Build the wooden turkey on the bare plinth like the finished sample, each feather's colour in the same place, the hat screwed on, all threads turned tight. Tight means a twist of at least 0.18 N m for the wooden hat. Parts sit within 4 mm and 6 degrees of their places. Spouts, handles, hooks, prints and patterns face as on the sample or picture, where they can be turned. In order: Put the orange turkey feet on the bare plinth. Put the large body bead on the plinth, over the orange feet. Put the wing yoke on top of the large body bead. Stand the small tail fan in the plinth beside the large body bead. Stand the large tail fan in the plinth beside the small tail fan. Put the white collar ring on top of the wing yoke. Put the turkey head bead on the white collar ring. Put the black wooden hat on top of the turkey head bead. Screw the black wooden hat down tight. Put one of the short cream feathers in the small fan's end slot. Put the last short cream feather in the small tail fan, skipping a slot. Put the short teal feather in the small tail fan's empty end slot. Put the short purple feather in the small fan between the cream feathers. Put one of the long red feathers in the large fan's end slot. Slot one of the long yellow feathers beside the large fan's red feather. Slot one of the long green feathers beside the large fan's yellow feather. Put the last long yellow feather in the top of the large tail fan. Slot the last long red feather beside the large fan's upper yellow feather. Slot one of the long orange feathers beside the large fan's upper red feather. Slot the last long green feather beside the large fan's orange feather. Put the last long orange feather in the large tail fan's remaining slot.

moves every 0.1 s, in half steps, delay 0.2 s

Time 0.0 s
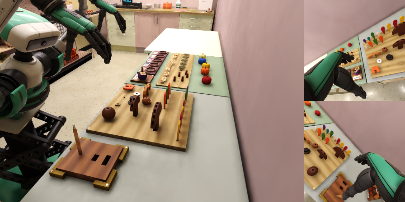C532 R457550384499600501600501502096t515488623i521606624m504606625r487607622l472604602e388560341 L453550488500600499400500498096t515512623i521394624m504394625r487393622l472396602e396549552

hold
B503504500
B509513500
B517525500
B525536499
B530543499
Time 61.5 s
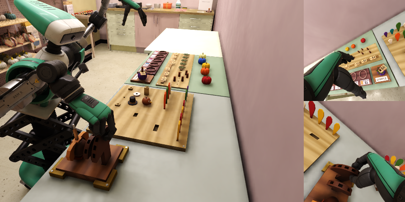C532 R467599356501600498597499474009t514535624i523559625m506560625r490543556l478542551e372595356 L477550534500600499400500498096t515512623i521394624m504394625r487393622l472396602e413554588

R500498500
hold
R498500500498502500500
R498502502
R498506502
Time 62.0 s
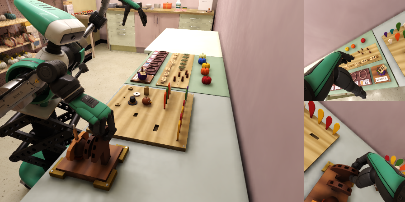C532 R467599356500600498597499474009t514535624i523559626m506559625r490543556l478542551e372595356 L477550534500600499400500498096t515512623i521394624m504394625r487393622l472396602e413555588

R500506500500502500500
hold
hold
hold
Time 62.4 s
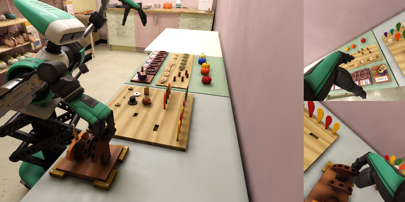C532 R467600357501600497596498473009t514535624i523559626m506559625r490543556l478542551e371595356 L477550534500600499400500498096t515512623i521394624m504394625r487393622l472396602e413554588

R498506500
R498510500
R500512498
R500516498
R500518498
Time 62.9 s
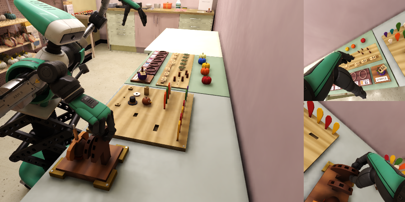C532 R467600357501600497596498473009t514535624i523559626m506559625r490543556l478542551e371595356 L477550535500600499400500498096t515512623i521394624m504394625r487393622l472396602e413554588

R500516498
R500518498502500500500
R500520498
R500520498
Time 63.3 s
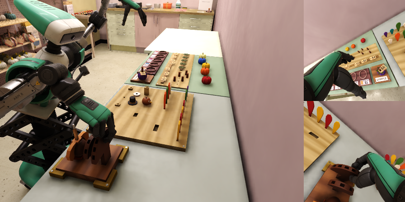C532 R467602357501600497596498473009t514535624i523559625m506559625r490543556l478542551e370596356 L477550535500600499400500498096t515512623i521394624m504394625r487393622l472396602e413554588

R500520498
R500520498
R500520498
hold
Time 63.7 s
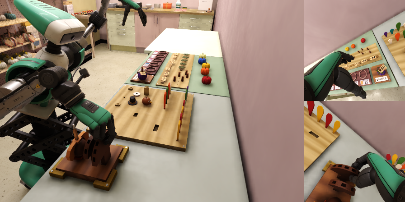C532 R467604357502600498596498473009t514535624i523559626m506559625r490543556l478542551e369596356 L477550535500600499400500498096t515512623i521394624m504394625r487393622l472396602e413555588

hold
R500516498
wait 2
R500514498
R500512498
R500508500
R500506500t503523491m500489495
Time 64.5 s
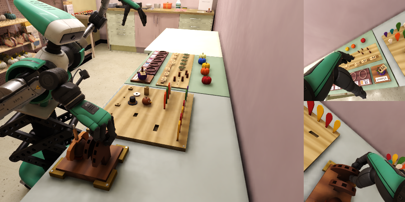C532 R467605357502600498596497472009t514535624i523559625m506559625r490543556l478542551e368596356 L477550535500600499400500498096t515512623i521394624m504394625r487393622l472396602e413555588

Rt501511497i499494498m500495498
R498504500t500499500i500501500m499500500
Rm499501500
Rt500499500i500501500m500501500
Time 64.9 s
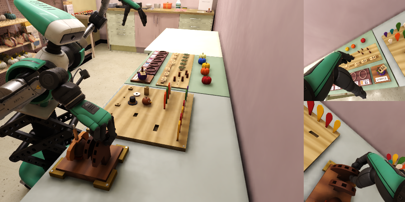C532 R467605357501600498596498472010t514535624i523559626m506559625r490543556l478542551e369596356 L477550534500600499400500498096t515512623i521394624m504394625r487393622l472396602e413555588

Rt500498500i500502500m500502500
Rt500497500i500503500m500503500
R500500500t501494500i500506500m500506500r500499502l500499503
Rt501496500m501504500r500498506
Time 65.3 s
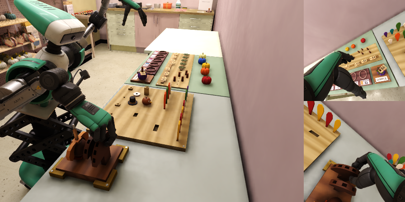C532 R467605357501600498596498472014t513532624i524561626m506562625r490543556l478542551e368596356 L477550534500600499400500498096t515512623i521394624m504394625r487393622l472396602e413555588

Ri500503500r500499505l501498506
Rt501499500r500497504
Rt501500500r500498504l500500503
Rl500500502
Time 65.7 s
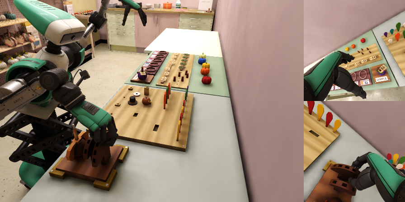C532 R467605357501600498596498472024t514527624i524567626m506567625r490541560l478540555e368596356 L477550534500600499400500498096t515512623i521394624m504394625r487393622l472396602e413554588

R500498500l500500502
R500496500r500500502
R500488500r500501501
R500476500r500501501
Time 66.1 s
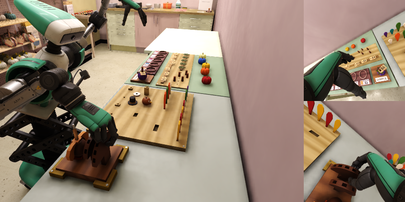C532 R467605357501600498596498473024t515527624i524567626m507566625r490539564l478540558e369596356 L477550534500600499400500498096t515512623i521394624m504394625r487393622l472396602e413554588

R504464506r500501501
R507456515t500499500
R517464539500502500500t500494500i500506500m500506500
R531480569500504500500t500488500i500511500m500512500
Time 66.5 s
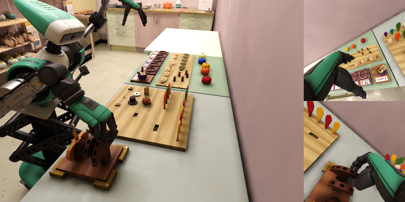C532 R467600357501600498596498472024t515527624i524567626m507566625r490540566l478539559e371595356 L477550534500600499400500498096t515512623i521394624m504394625r487393622l472396602e413554588

R537498589500504500500i500511500
R532510601500506500500
R522520606500508500500
R513524607500508500500
